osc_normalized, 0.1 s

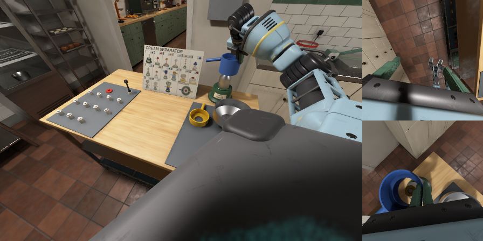R 448 -715 1113, -2 -51 -86, -100 4 0, 5. L 472 410 1161, 0 0 -100, 0 -100 0, 110. Base. Head -40 48. Camera 141 -51 1375, 51 -43 -74, -64 -77 0

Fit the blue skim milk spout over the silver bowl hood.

[0.001, 0.001, -0.022, 0.000, 0.000, 0.000, 1.00, 0.000, 0.000, 0.000, 0.000, 0.000, 0.000, -1.00, 0.000, 0.000, 0.000, 0.000, 0.000]
